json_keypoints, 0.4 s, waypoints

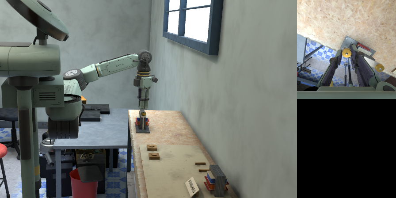R 624 353 107, 0 0 -100, 29 -96 0, 24. Base. Camera 201 -1258 531, 27 94 -23, 96 -26 5
{"arm": {"points": [623.9, 353.0, 227.3, 617.1, 373.9, 107.3, 629.9, 331.8, 107.3]}, "base": [0.0, 0.0, 0.000]}

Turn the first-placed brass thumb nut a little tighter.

{"arm": {"points": [624.2, 353.9, 227.2, 614.9, 384.5, 107.2, 632.5, 323.0, 107.3]}, "base": [-0.1, 0.0, 0.000]}
